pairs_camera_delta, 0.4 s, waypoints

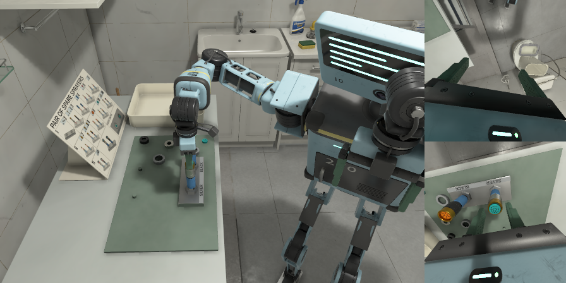R -77 63 1068, 1 76 65, 7 64 -76, 45. L 298 94 606, 0 77 64, 85 33 -40, 110. Base. Camera 912, 0 -77 -64

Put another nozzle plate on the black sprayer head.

R: position x=+0 y=-20 z=-17 rotation rx=+0.0 ry=+0.0 rz=+0.0 | L: position x=+0 y=+0 z=+0
